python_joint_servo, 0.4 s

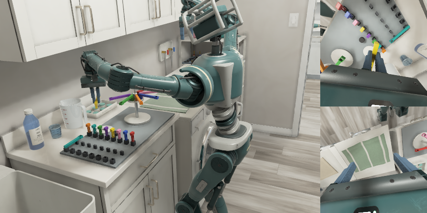R joints 164 53 -126 91 -49 116 -146, 345 -331 419, 0 0 -100, 0 100 0, 110. L joints 122 56 -112 87 106 -96 -25, 486 354 217, 1 0 -100, 80 60 1, 11. Torso joints 420. Base. Camera -471 1254 680, 51 -77 -37, -85 -53 -6
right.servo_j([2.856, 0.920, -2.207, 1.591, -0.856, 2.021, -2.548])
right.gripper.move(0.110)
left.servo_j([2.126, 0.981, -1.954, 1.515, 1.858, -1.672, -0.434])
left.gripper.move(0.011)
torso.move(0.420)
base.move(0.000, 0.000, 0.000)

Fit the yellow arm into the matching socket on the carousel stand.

right.servo_j([2.856, 0.923, -2.208, 1.594, -0.857, 2.020, -2.548])
left.servo_j([2.103, 0.719, -1.935, 1.541, 1.964, -1.582, 0.341])
left.gripper.move(0.000)
torso.move(0.421)
